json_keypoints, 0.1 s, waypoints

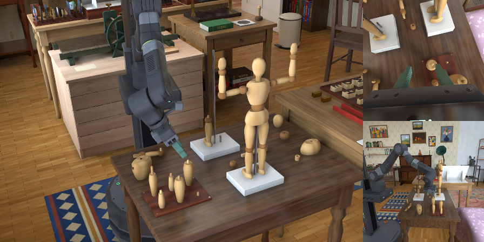R 675 1 880, -2 50 -86, 100 4 0, 56. Base. Camera 1894 -256 1638, -87 19 -46, 24 97 -5
{"arm": {"points": [678.0, -59.2, 984.1, 637.4, -0.4, 880.6, 713.1, 2.6, 880.3]}, "base": [0.0, 0.0, 0.000]}

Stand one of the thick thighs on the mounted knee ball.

{"arm": {"points": [696.0, -64.6, 957.3, 657.8, -4.7, 853.5, 733.6, -3.9, 853.7]}, "base": [0.2, 0.5, 0.000]}
